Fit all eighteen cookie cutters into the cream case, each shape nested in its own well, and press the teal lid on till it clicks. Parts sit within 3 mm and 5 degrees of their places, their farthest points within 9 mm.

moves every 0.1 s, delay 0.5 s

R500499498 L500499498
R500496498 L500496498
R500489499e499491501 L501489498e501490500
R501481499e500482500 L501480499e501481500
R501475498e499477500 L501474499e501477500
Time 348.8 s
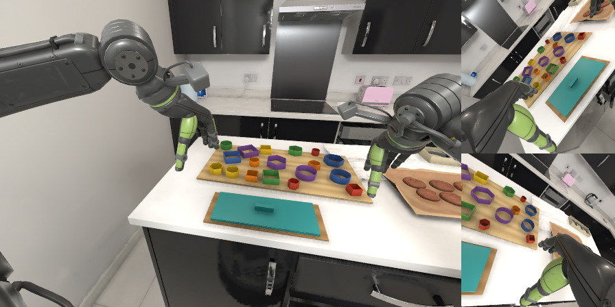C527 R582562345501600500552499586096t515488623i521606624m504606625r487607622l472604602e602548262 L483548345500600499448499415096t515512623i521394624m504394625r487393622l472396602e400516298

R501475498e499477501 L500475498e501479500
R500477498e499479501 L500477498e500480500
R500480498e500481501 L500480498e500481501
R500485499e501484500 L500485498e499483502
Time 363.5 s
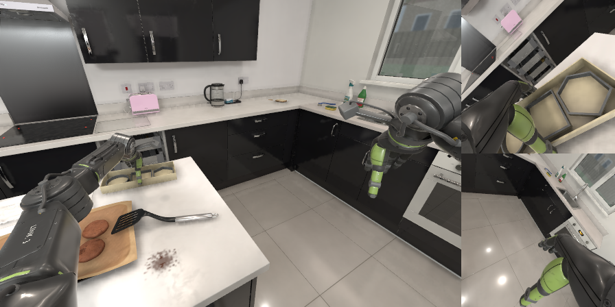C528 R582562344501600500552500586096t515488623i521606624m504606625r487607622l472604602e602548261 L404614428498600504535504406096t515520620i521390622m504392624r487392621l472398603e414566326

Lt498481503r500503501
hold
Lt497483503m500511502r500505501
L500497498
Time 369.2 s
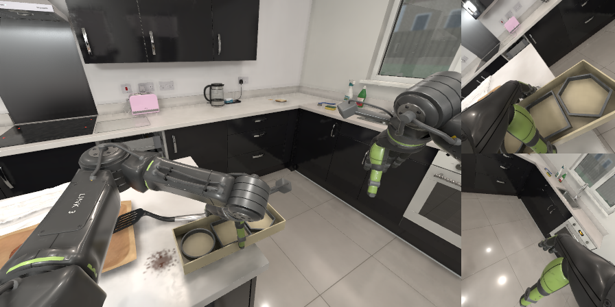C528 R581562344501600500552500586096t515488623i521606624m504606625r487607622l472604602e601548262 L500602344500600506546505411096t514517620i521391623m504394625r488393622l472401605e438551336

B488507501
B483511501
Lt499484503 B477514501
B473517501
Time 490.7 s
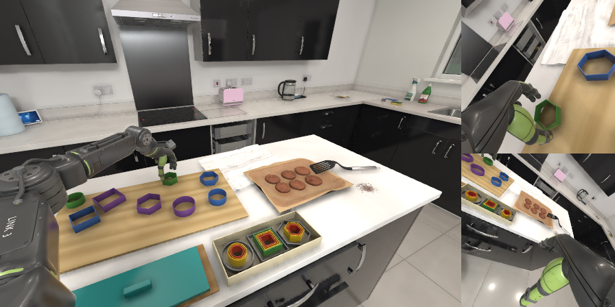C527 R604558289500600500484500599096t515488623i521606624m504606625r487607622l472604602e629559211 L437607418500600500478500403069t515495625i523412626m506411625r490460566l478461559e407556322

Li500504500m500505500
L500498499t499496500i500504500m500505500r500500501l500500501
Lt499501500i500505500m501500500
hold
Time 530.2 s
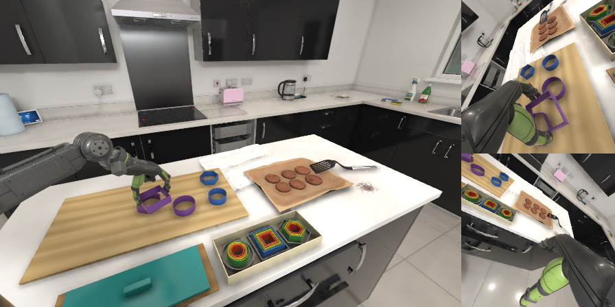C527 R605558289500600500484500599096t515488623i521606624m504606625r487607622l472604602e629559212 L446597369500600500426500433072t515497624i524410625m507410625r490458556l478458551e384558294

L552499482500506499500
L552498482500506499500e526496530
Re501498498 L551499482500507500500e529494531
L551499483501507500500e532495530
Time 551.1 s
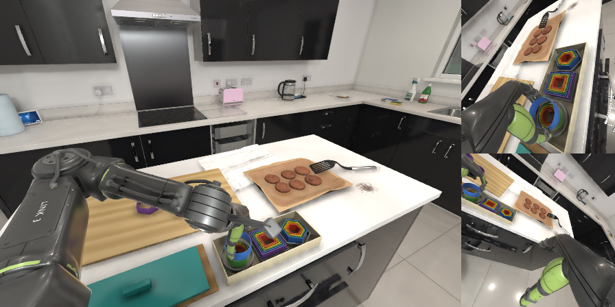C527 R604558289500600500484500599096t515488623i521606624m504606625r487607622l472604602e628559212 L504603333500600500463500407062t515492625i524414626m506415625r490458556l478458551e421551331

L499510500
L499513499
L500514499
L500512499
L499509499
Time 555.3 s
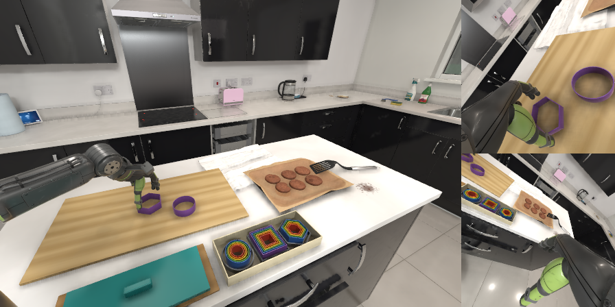C527 R605558289500600500484500599096t515488623i521606624m504606625r487607622l472604602e629559212 L431606380500600499483499402086t515504625i524403626m507403625r490460566l478461559e384558293

L502497498
hold
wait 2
L500503499
L501507499
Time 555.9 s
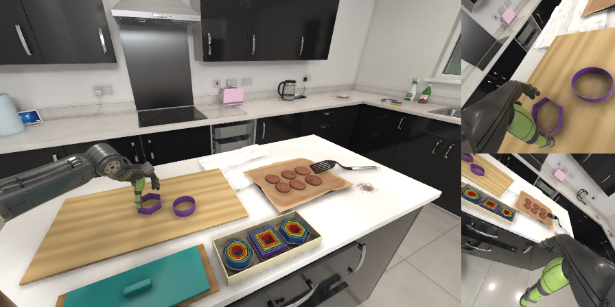C527 R605558289500600500484500599096t515488623i521606624m504606625r487607622l472604602e629559212 L431606380500600499483499402086t515504625i524403626m507403625r490460566l478461559e384558293

L501510499
L501510499t500495500i500504500m500506500
L500507498t500498500i500499500m500501500
L500503498t500495501i500501500m500503500r500500499l501500499
Lt500497500i500508500m500505500r500500501l501500500
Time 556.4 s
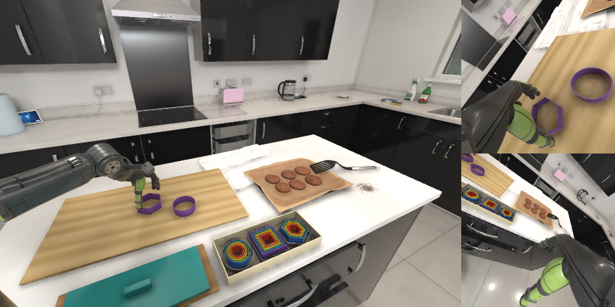C527 R605558289500600500484500599096t515488623i521606624m504606625r487607622l472604602e629559212 L432607380500600500483500402086t515504625i524403626m507403625r490460566l478461559e384558293

Lm500505500
L501499499t500494499i500502499m500505500r500500501
Lt500501500i500497500m500501500
L500498499t500496501i499499500m500502500r500500498l500500499
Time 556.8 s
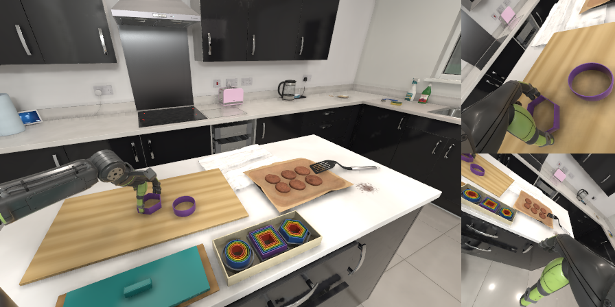C527 R605558289500600500484500599096t515488623i521606624m504606625r487607622l472604602e629559212 L432611380500600499483499402081t515501625i524404626m507406625r490460566l478461559e384558293

L500492498t500493501i499503501m500504500r500500497l500500497
L501484498l501500497
L506473497i500503500r500500497
L514465495m500505499r500500497l501499497
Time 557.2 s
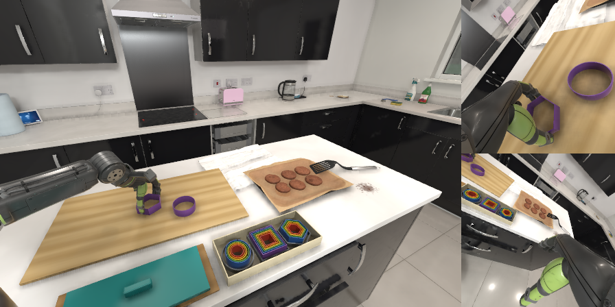C527 R605558289500600500484500599096t515488623i521606624m504606625r487607622l472604602e629559212 L432611380500600500483500402074t515498624i524409625m507410625r490460566l479461559e384558293

L531472491
L546485488500499500500r500500497
L553494487t500493500r500500497l500500498
L554497486500499500500
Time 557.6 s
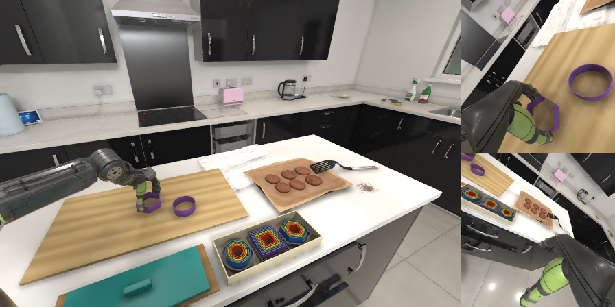C527 R605558289500600500484500599096t515488623i521606624m504606625r487607622l472604602e629559212 L432607380500600500483500402073t515497625i523409626m507410626r490460564l479461557e384558293

L554498486t500492500i500503500r500499497l500500498
L554499486
Re501500500 L554499486500499499500e529496533
L554499485r500499499l500499499
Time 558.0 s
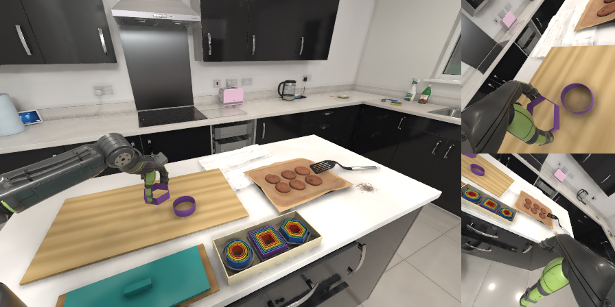C527 R605558289500600500484500599096t515488623i521606624m504606625r487607622l472604602e629559212 L447597377500600500483500401073t515498625i523410626m507410625r490460560l479460554e388557301

L554498485
L553500486500499500500
L553499486r499499499l500499500e547497530
L554499486e550495527
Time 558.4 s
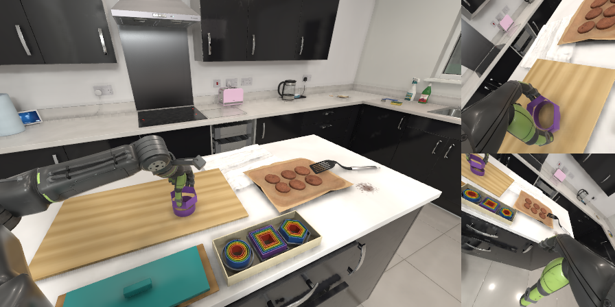C527 R605558289500600500484500599096t515488623i521606624m504606625r487607622l472604602e629559212 L471597371500600500484500401073t515498625i524410626m507410625r490459557l479460552e399557315

L553499485e551495522
Re500501500 L553499485500499500500
L552498485
L553497486500499499500
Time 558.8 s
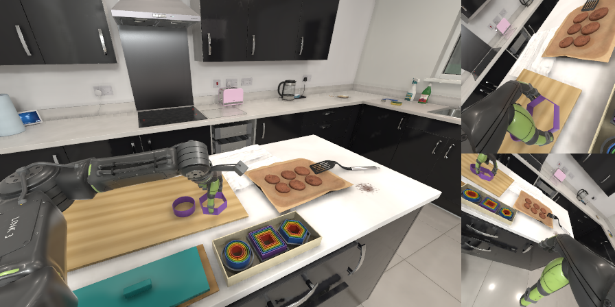C527 R604559289500600500484500599096t515488623i521606624m504606625r487607622l472604602e628560212 L494598365500600500486500401073t515498625i524410626m507410625r490459557l478459551e417556329

L552502486
L551502487
L543506488
L532510490
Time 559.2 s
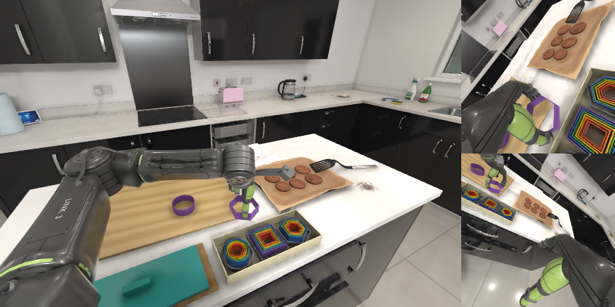C528 R604558289500600500484500599096t515488623i521606624m504606625r487607622l472604602e628559211 L518597359500600500487500401073t515498625i524410626m507410625r490458556l478458551e440552338

L518511494500499499500
L506510498
L500505500
hold
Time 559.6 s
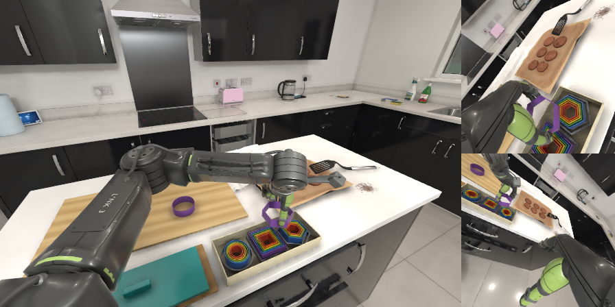C527 R604559289500600500484500599096t515488623i521606624m504606625r487607622l472604602e628559211 L540598353500600500488500401073t515498625i524410626m507410625r490458556l478458551e463554339

hold
hold
hold
hold
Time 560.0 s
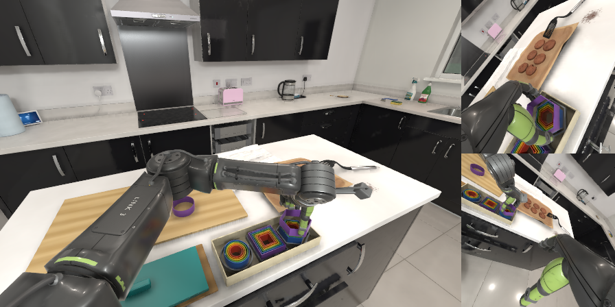C527 R604558289500600500484500599096t515488623i521606624m504606625r487607622l472604602e628559211 L548603351500600500489500401073t515498625i524410626m507410625r490458556l478458551e468556338

L497499500
L496500500
hold
L498499500
hold
L499499500
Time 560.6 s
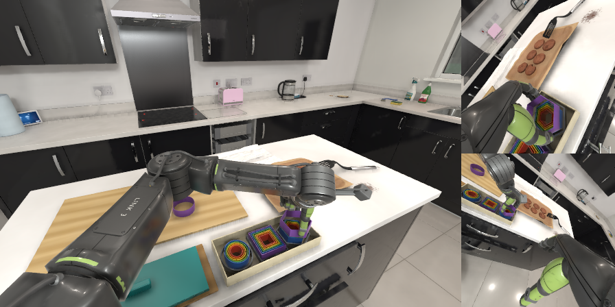C527 R604559289500600500484500599096t515488623i521606624m504606625r487607622l472604602e628559211 L548603351500600500488500401073t515498625i524410626m507410625r490458556l478458551e468556338

L500500500501501501500
L500502501
L500506501500501501500
L499510500
L499513499
L499514500
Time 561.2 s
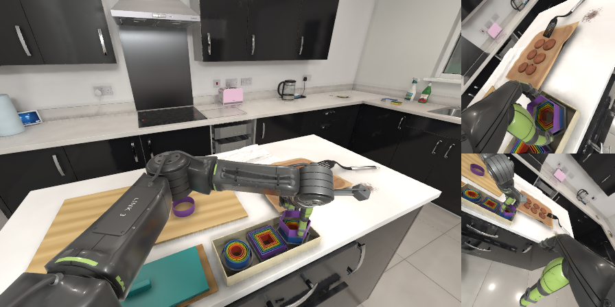C527 R604559289500600500484500599096t515488623i521606624m504606625r487607622l472604602e628559211 L548603351500600500488500401073t515498625i524410626m507410625r490458556l478458551e468557338

L499512500
L498509499
L498504499
hold
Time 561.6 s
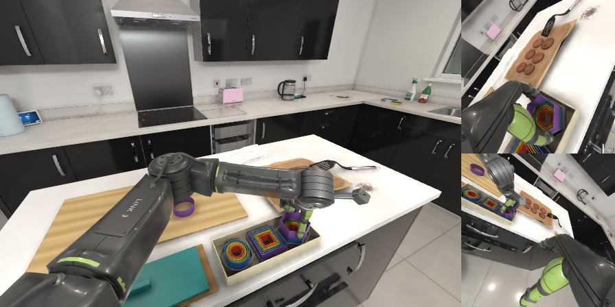C527 R604559289500600500484500599096t515488623i521606624m504606625r487607622l472604602e628559211 L548607352498600500487500401073t515498625i524410626m507410625r490458556l478458551e468559338

hold
Lt499496500i500501500m500503500
Lt500499500i500501500m500501500
Lt500502500i500498500m500498500
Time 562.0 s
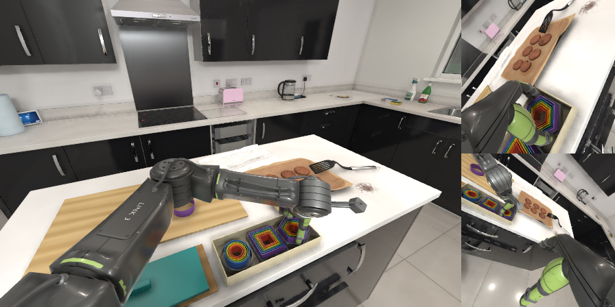C527 R604558289500600500484500599096t515488623i521606624m504606625r487607622l472604602e628559211 L548612352499600500487500401073t515498625i524410626m507410625r490458556l478458551e468561338

Lt500503500i500497500m500497500
Li500497500m500497500
Lt500501500
L499496500t500499500e502494500
L499490500m500498500
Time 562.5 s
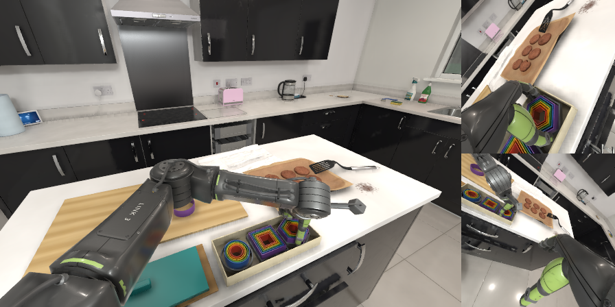C527 R604558289500600500484500599096t515488623i521606624m504606625r487607622l472604602e628559211 L548612352499600500487500401075t515499624i524410625m507410625r490458556l478458551e468561338

L495482501i500499500m500498500r500501501l500501501
L488474502500501499500r501503503l500500503
L477473505500502499500t500503500i500496500m500497500r500501506l500501503
L461481510500503500500i500497500r500501505l501503504
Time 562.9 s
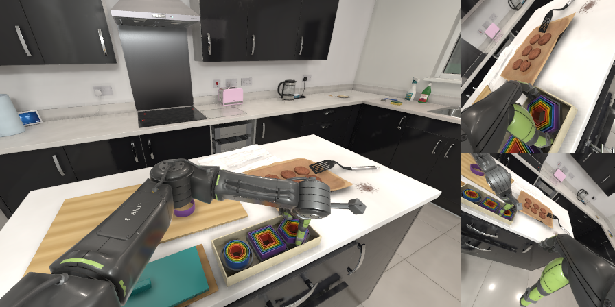C527 R604558289500600500484500599096t515488623i521606624m504606625r487607622l472604602e628559211 L548612352499600500487500401079t515501624i524407626m507407625r490458556l478458551e468560338

L451490514500504500500l501502505
L448497515500505500500r500500502l500500503e445500497
Re500501501 L449499514500505500500r500500502l500499503e446499492
L449499514500504500500r500500502l500500502e446500488
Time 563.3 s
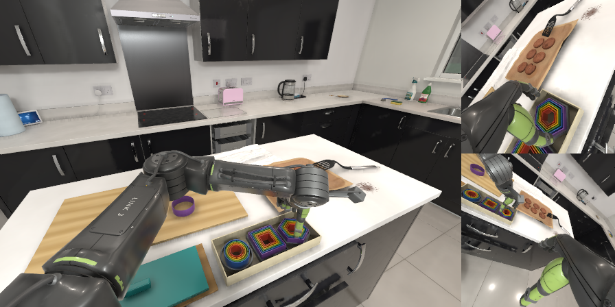C527 R604558289500600500484500599096t515488623i521606624m504606625r487607622l472604602e628559212 L543602353499600500485500401080t515501624i524405626m507405625r490460559l478459553e462555339

L449500513500504500500r500500502e448503484
L449496514501504500500r500500502
L448500514500504500500
L449500514500504500500l501500500
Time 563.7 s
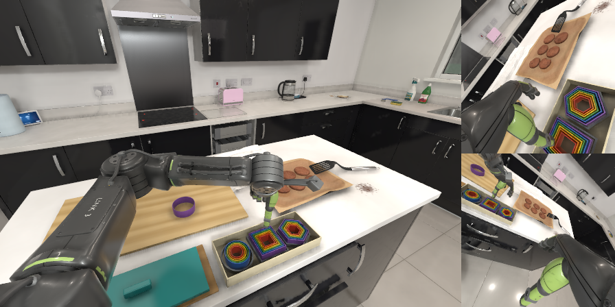C527 R604559289500600500484500599096t515488623i521606624m504606625r487607622l472604602e628559211 L522601359500600501479501402085t515503624i524403626m507404625r490460563l478460558e439555337

L449499514500504500500
L449499513500504500500
L450499513500504500500
L451500513500504501500
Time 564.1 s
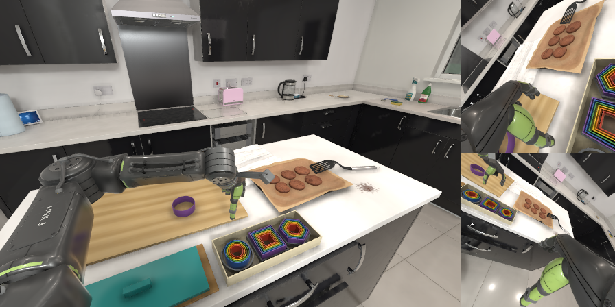C527 R604558289500600500484500599096t515488623i521606624m504606625r487607622l472604602e628559211 L500600366500600501473500404085t515503624i524403626m507404625r490460566l478461559e416556329

L455504512500504501500
L463508509500504500500
L474509506
L486509503
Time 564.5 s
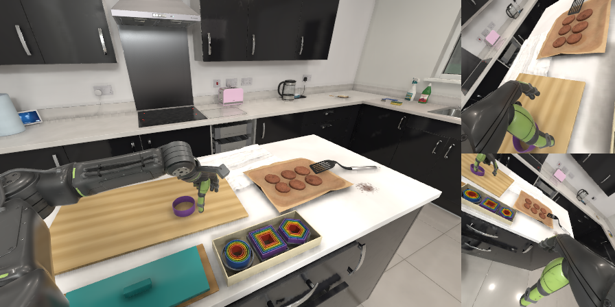C527 R604558289500600500484500599096t515488623i521606624m504606625r487607622l472604602e629559211 L478600372500600500466501406085t515503624i524403626m507404625r490460566l479461559e399557316

L496507500
L499503499
hold
hold
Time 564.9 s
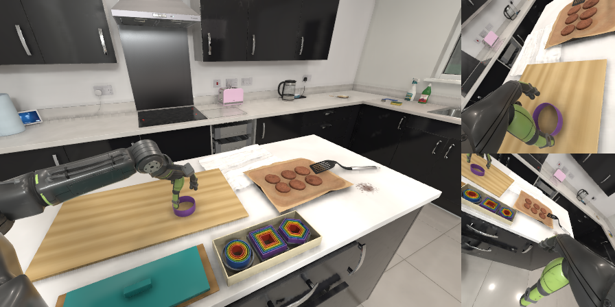C527 R605558289500600500484500599096t515488623i521606624m504606625r487607622l472604602e629559212 L462604377500600500462500408085t515503624i524403626m507404625r490460566l479461559e392558306

hold
hold
L501499498
L502498498
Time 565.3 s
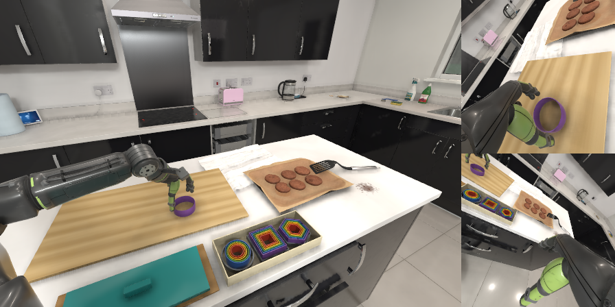C527 R605558289500600500484500599096t515488623i521606624m504606625r487607622l472604602e629559212 L460606377500600500462500408085t515503624i524403626m507404625r490460566l479461559e391558306

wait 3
L501503499
L501507499
L501510499
L500510499500501500500t500494500i500505500m500505500
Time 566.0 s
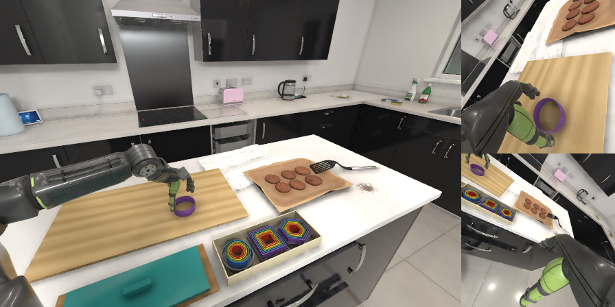C527 R605558289500600500484500599096t515488623i521606624m504606625r487607622l472604602e629559212 L461606377500600500462500408085t515503624i524403626m507404625r490460566l479461559e391558306

L500508499t500490500i500510500
L500504499t500495500m500505500
Li500504500m500505500
Lt500499500i499500500m500501500
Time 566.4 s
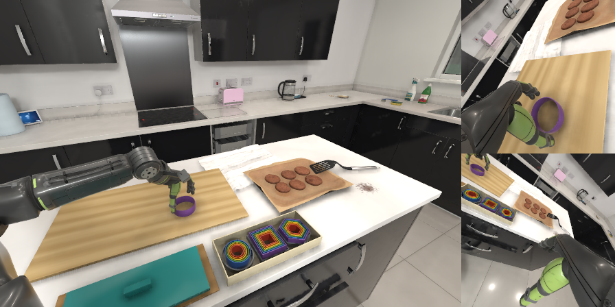C527 R605558289500600500484500599096t515488623i521606624m504606625r487607622l472604602e629559212 L461609377500600500462500408085t515503624i524403626m507404625r490460566l479461559e391558306

Lt500493500i500501500m500501500r500500499
Lt501488500i500504500m500503500r500500497l500500497
L500498499
L500493498i500507500m500506500r500500497l501500497
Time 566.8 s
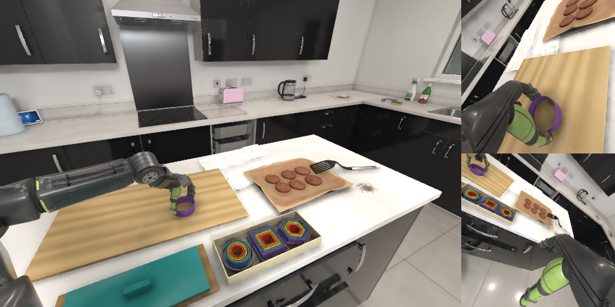C527 R605558289500600500484500599096t515488623i521606624m504606625r487607622l472604602e629559212 L461611377500600500461500408074t515499624i524410625m507410625r490460566l479461559e392558306

L500486498r500500497l501499498
L501476497l501499498
L506468493t500490501r500500497l500500498
L517472482500499500500m500504500l500500498
L529482470r500499497l500500498
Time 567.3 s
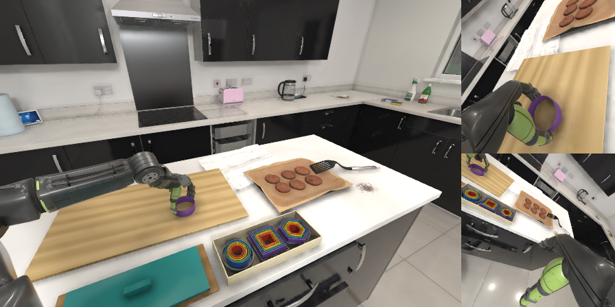C527 R605558289500600500484500599096t515488623i521606624m504606625r487607622l472604602e629559212 L461611377500600500461500408072t515496624i524409625m507409625r490460563l479461557e391558306

L535490465
L536495464r500499498l500499498
Re501500500 L536499464e515496517
L536500464e519495520
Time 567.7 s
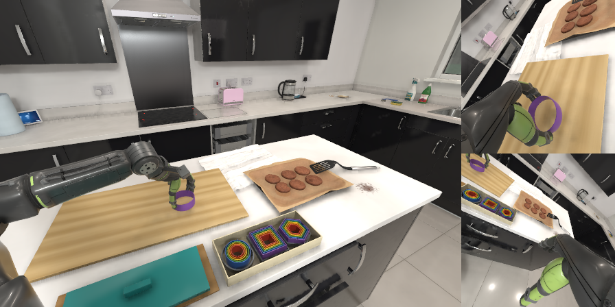C527 R605558289500600500484500599096t515488623i521606624m504606625r487607622l472604602e629559212 L463600375500600500461500408072t515497624i524410625m507411625r490460560l479460554e392558307

L536499463500499500500r500499499l500499499e523496523
L535500463e528497526
L535500464
L534502466499500499500i499505501r499498499
